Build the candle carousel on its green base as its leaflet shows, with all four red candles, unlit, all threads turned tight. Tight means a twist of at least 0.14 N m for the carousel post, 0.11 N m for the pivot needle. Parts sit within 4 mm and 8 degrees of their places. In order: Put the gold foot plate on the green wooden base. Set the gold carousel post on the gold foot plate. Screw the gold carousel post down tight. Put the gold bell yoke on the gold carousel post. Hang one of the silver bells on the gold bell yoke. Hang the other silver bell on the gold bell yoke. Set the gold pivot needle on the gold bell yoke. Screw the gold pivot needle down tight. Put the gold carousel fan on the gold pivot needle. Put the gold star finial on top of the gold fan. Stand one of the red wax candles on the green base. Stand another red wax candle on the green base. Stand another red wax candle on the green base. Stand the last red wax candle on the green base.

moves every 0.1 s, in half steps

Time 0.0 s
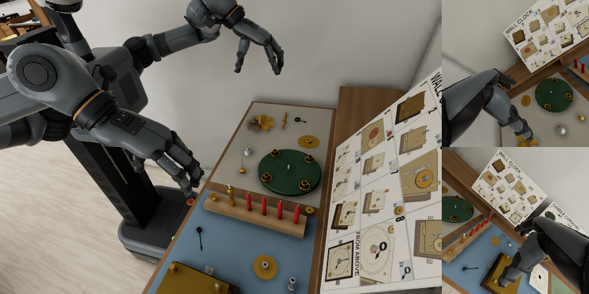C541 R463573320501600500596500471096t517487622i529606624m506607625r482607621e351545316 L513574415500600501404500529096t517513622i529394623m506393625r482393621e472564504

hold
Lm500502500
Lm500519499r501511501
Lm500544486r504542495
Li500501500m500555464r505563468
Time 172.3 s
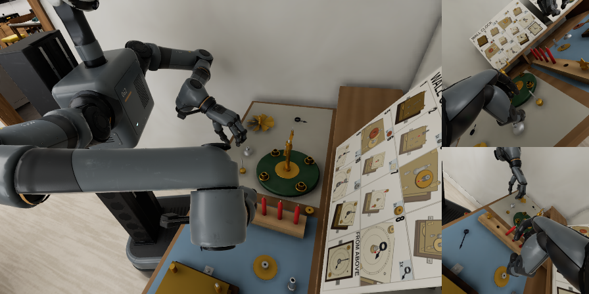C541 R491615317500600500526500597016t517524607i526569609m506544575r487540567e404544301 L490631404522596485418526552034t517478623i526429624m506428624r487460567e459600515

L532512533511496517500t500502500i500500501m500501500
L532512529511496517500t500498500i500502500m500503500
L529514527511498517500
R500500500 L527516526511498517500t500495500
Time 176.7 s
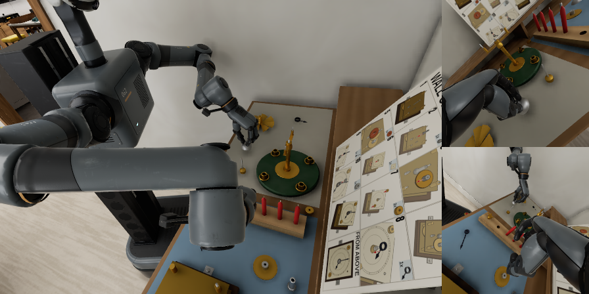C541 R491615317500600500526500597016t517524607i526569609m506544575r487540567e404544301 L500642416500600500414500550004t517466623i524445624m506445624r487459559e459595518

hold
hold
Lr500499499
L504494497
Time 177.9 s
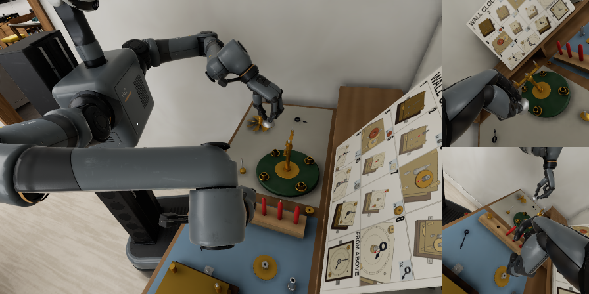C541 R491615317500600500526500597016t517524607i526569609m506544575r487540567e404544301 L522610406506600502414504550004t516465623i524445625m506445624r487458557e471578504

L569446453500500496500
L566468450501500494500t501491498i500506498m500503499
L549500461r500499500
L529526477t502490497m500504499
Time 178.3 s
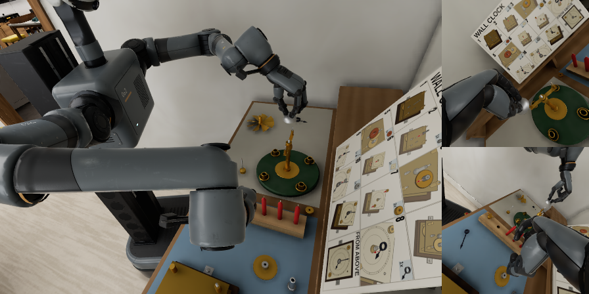C541 R491615317500600500526500597016t517524607i526569609m506544575r487540567e404544302 L535603396508600503414505551004t516465623i524445625m506444624r486458557e475574490

L512524491m500504498
Lt502492497
Lt501494499i500505499m500503499
L500500500501500498500m500502499
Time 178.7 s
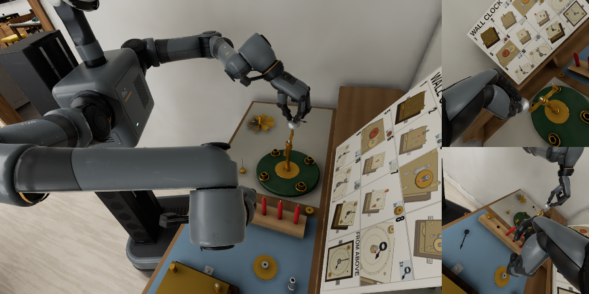C541 R491615317500600500526500597016t517524607i526569609m506544575r487540567e404544301 L537605395508600502414506550004t517465623i524445625m506445624r486457557e475575489

Lt501493498
hold
hold
hold
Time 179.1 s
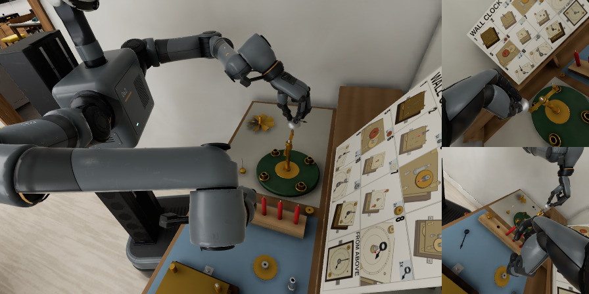C541 R491615317500600500526500597016t517524607i526569609m506544575r487540567e404544301 L537606395509600503414506551004t516465623i524445625m506444624r486457557e475575489

L498508504492500502500
L497518505486500504500
L497520505491500504500
L501518503
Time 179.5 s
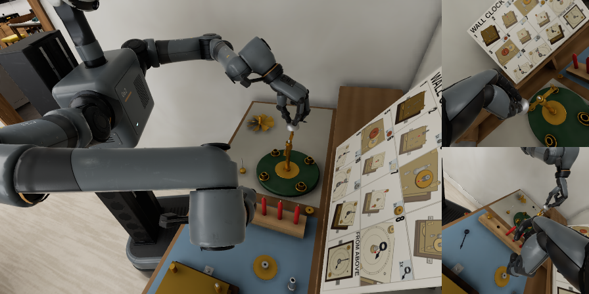C541 R491615317500600500526500597016t517524607i526569609m506544575r487540567e404544301 L537609395507600497414508550004t516465623i524445625m506444624r486457557e475578491

L500516500
L498512499
L500510500
L500508500
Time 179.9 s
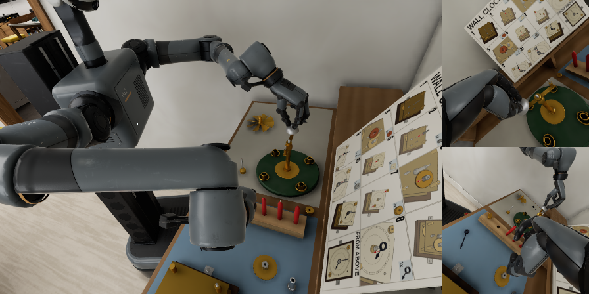C541 R491615317500600500526500597016t517524607i526569609m506544575r487540567e404544301 L537612395507600497414507550004t516465623i524445625m506444624r486457557e474580491

L499506502
hold
hold
L500498500
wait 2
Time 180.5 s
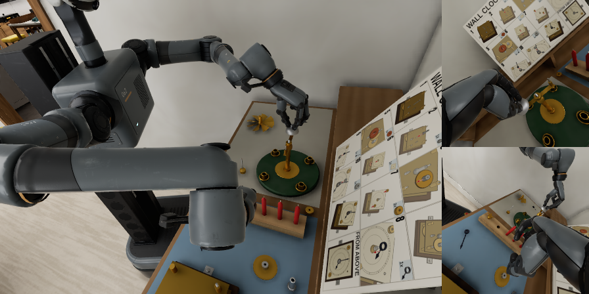C541 R491615317500600500526500597016t517524607i526569609m506544575r487540567e404544301 L537612395507600497414507550004t516465623i524445625m506444624r486457557e474580491

L500504500e499498502
L500510500e500500500
L502514501e499504502
L500514500e499504502
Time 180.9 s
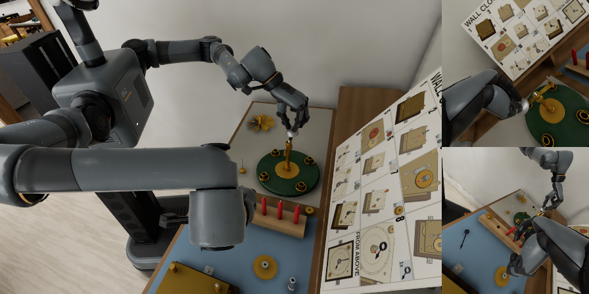C541 R491615317500600500526500597016t517524607i526569609m506544575r487540567e404544301 L537615395506600497414507550004t516465623i524445625m506444624r486457557e474580492

hold
hold
hold
Rt500499501i500501502m500500501
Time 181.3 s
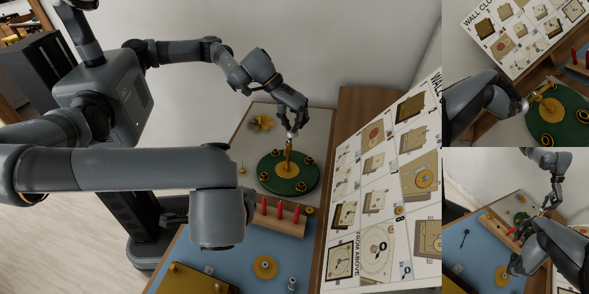C541 R491615317500600500526500597016t517524607i526569609m506544575r487540567e404544301 L537615395507600497414507550004t516465623i524445625m506444624r486457557e474580492

Rt500494508i501509510m500501511
Rt500483515i502523515m500510531
Rt500470514i502530512m500538546 Lt502493498i500505497
Rt500473507i502524504m500559536
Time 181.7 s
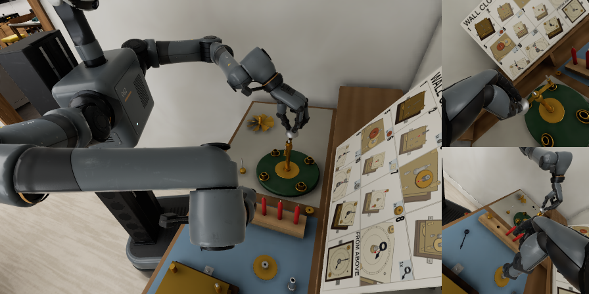C541 R491615317500600500526500597065t517500624i528598625m506566618r487540567e404544301 L537615395507600497414507550004t516465623i524445625m506445624r486457557e474580492

Rt500482499m500544517
Rt500492498i501505499m500526501
Rm500511499
hold
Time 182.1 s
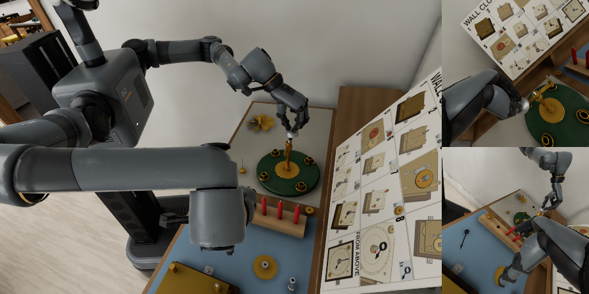C541 R491615317500600500526500597096t517488622i529605624m506605625r487540567e404544301 L537615395507600497414507550004t517465623i524445624m506445624r486457557e474580492

hold
R509506480499498497500t500505502i499490502m500493500 Lt501497499i500503499m500501500
R519512458498498492500t500510502i498485502m500489500 Lt499500500i500501500m500501500
R522516448499498490500t500512501i499485501m500489500 Lt500501500i500499500m500499500
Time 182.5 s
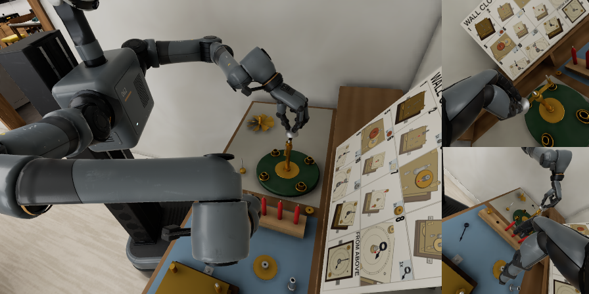C541 R494617311504600499525500597086t517493623i528594625m506598625r487540567e405547300 L537615395507600497414507550006t516467624i524445624m506444625r486457557e474580492

R521516450498496492500t500511501i499490500m500488500 L500498500t500501500i500498500m500498500
R521518452498496492500t500507500i499490500m500488500 L499494502t501502500i500497500m500497500
R520522454497496489500i499490500m500488500 L501486503t500503500i500497500m500497500
R520524456497498489500t500503498i499490500m500488500 L502474505t500508500i501490500m500490500r500502504
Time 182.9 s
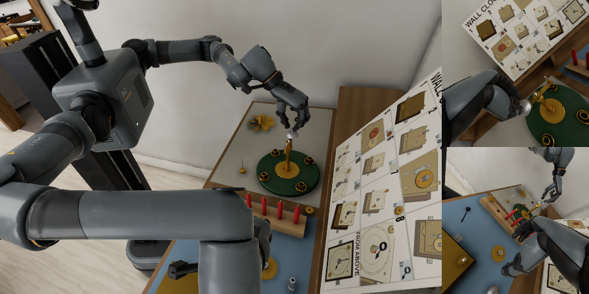C541 R498621301511599498522500598062t517503624i527581625m506583625r487540567e407557297 L537613396507600497414507550012t517469624i525441624m506441624r486457557e474580492

R520526456498498492500t500508500i499489500m500488500 L506466515500502500500t500506500r500502506
R520528456498496492500t500511500i499489500m500488500 L516472545501512503500i501493500m500493500r500502507
R520528456496496491500t500511500i499493500m500494500 L527484576503520504500i500497500r500501505
R519528460497498489500t500510500i500496500m500495500 L532498595503522504500r500501504
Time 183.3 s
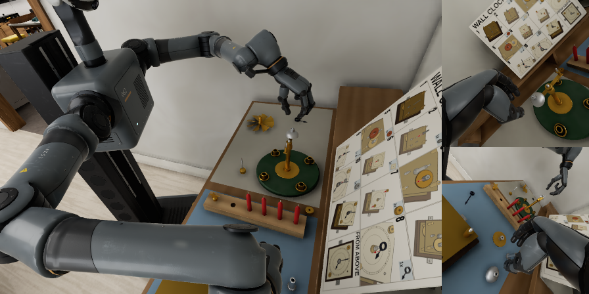C541 R503628290518598497520500598039t517515624i526569625m506571625r487540567e411567295 L541608407505600497419505559025t517474624i525433624m506432624r487460565e473577498

R518528462499498490500t500511500 L533508598503522504500
R517532461498498492500t500501499i500498499m500498499 L533516593503522504500
R517534461498498492500t500504499i500497499m500496499r500500499 L534522592503522504500e483498539
R513532473497498494500t500504500i500500499m500499500r500499500 L532530588503522504500
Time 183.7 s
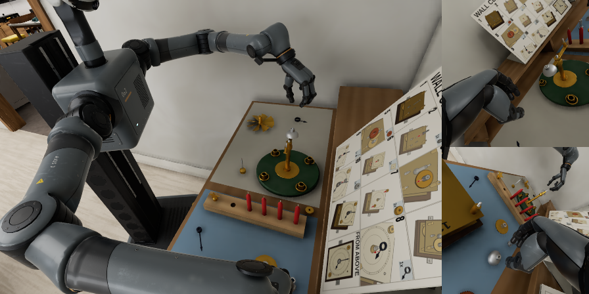C541 R507635282524597496518500598029t517521623i525566624m506567624r487540566e415576296 L548612428501600499430502572026t517475624i525433624m506432624r487460566e469578509

R505530487497498496500t500503500i500499500r500499500 L528534582503520504500
R501526494t500506499i500498499m500498499r500500498 L517522553504512502500
R500524496t500501500i500502500m500501500r500501500 L505506516
R502516496t500501500i500502500
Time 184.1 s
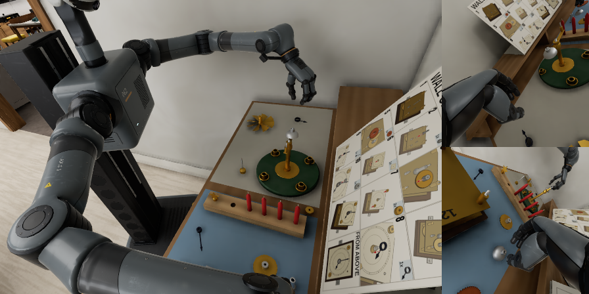C541 R507640281525597496517500598025t517526623i525567624m506567624r487540566e417580296 L551616437500600500436500577026t517475624i525432624m506432624r487460566e467579512

Ri500502501 L499500497500500500500
Rr500500501
R499498502
hold
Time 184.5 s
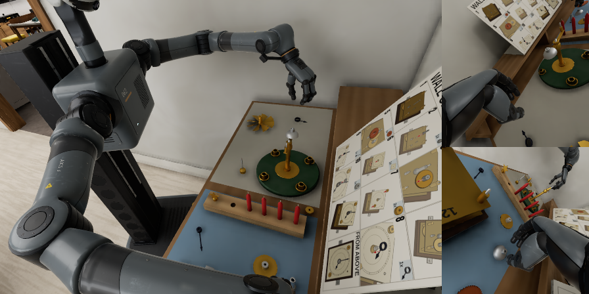C541 R508640281525597495517500598026t517525623i525568625m506568624r487540567e417580296 L551616437500600500436500577026t517475624i525432624m506432624r487460566e467579512

hold
hold
hold
hold
R500516500
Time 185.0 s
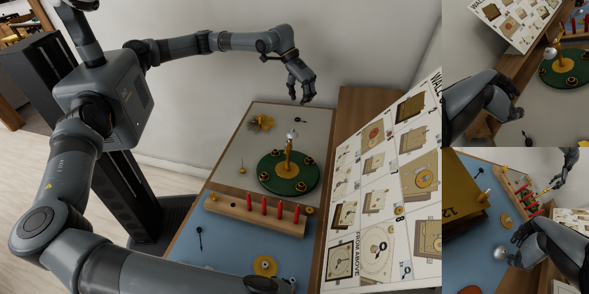C541 R508640281525597495517500598026t517525623i525568625m506568624r487540567e417580296 L551616437500600500436500577026t517475624i525432624m506432624r487460566e467579512

R499532497
R499536497
R500530500
R500518500
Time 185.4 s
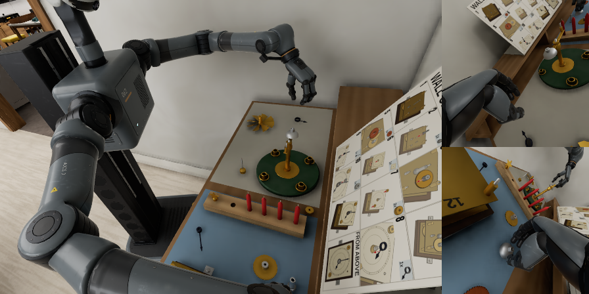C541 R508648280525597496517500598026t517525623i525568625m506568624r487540567e418584297 L551616437500600500436500577026t517475624i525432624m506432624r487460566e467579512

R500506500
hold
hold
Rt500502500i500497500m500498500
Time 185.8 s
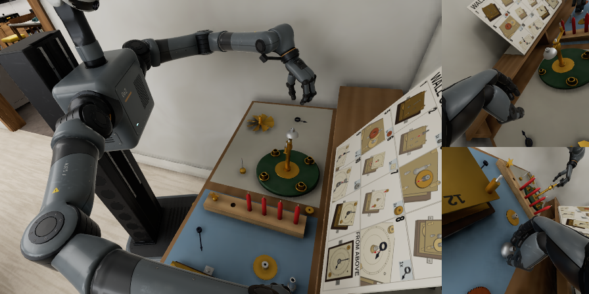C541 R508648280525597495518500598026t517525623i525568625m506568624r487540567e419584297 L551616437500600500436500577026t517475624i525432624m506432624r487460566e467579512

R500500500t500504500i500495500m500495500
R500502500i500495500
Rt500503500i500495500m500495500
R500502500t500503500i500495500m500495500
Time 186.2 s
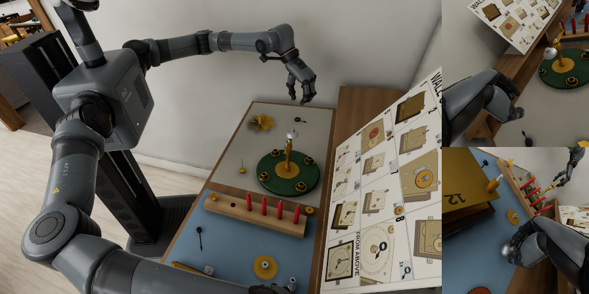C541 R508649280525597495518500598016t517529623i525562625m506562624r487540567e419585297 L551616437500600500436500577026t517475624i525432624m506432624r487460566e467579512

Rt500503500i499495500m500495500
Rt500503500i499494500m500495500
Rt500503500i499494500m500495500
Rt500504500i499494499m500495500
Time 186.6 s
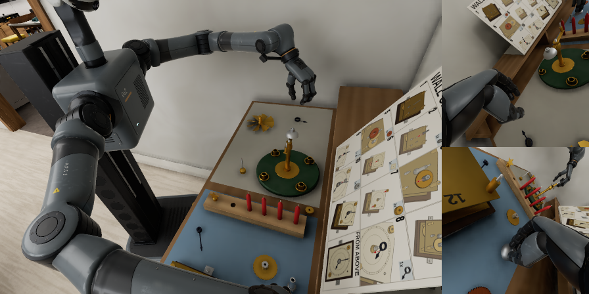C541 R508649280525597495518500598007t517532623i524556625m506556625r487540567e419585297 L551616437500600500436500577026t517475624i525432624m506432624r487460566e467579512

Rt500499500m500495500
Rt500503499i500497499m500499499
Rt501508498i500497499m500498498r500500498
Rt501513497i500497499m500497498r500500497
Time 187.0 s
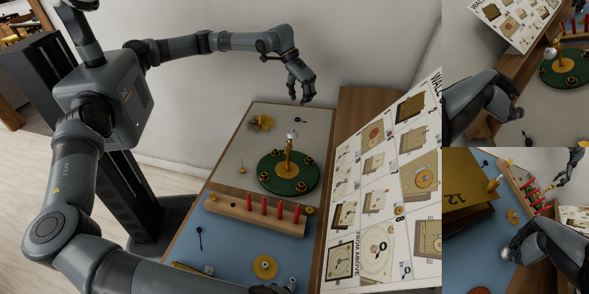C541 R508649280525597495518500598005t517532623i524553625m506555624r487541566e419585297 L551616437500600500436500577026t517475624i525432624m506432624r487460566e467579512

Rt501511497m500496498
R500498500t501511497i500495498m500495498r500500497
R500492500m500494497r500500497
R500480500r500500497
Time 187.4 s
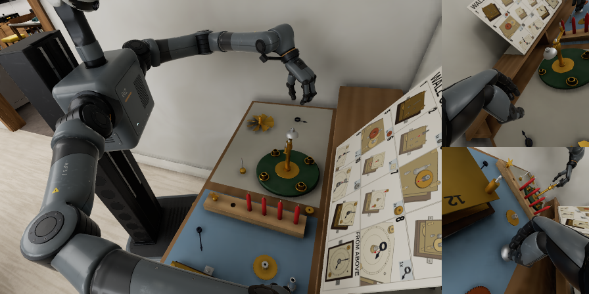C541 R508648280525597495517500598003t517534623i524553624m506555625r487541562e419584297 L551616437500600500436500577026t517475624i525432624m506432624r487460566e467579512

R499470502
R499464502r500500497
R500466500e496478498
R500478500
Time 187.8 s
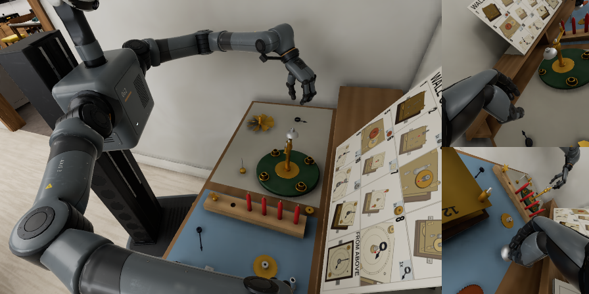C541 R508640280525597495518500598003t517534623i524553624m506555625r487541559e418580296 L551616437500600500436500577026t517475624i525432624m506432624r487460566e467579512

Rr500501498
hold
hold
R505462521i500496499r500501499
R509424542
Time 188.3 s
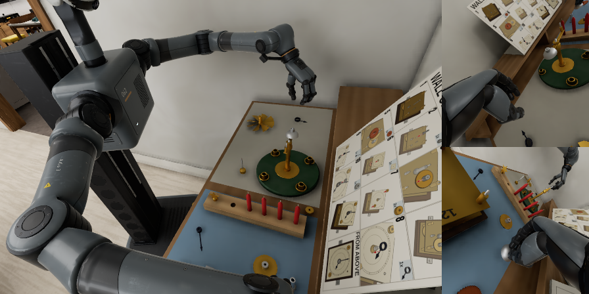C541 R508638282525597496518500598003t517534623i524553624m506555625r487542557e417578296 L551616437500600500436500577026t517475624i525432624m506432624r487460566e467579512

R511406551502500501500
R510408553
R511412551
R512412550502500501500
